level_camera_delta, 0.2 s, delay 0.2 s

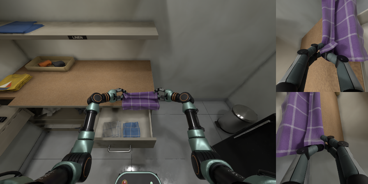R 138 596 524, -63 46 62, 0 -80 60, 0, tips 0 1 144, 12 4 147, -12 4 147. L -103 590 516, 63 46 62, 0 80 -60, 0, tips 0 2 145, 12 -2 148, -12 -2 146. Base. Head 0 48. Camera 1465, 0 74 67, 100 0 0

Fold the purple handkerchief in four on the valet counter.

R500505487505503498501t500523485i500480489m500479488 L500509485505498502500t500476484i500522486m500518490
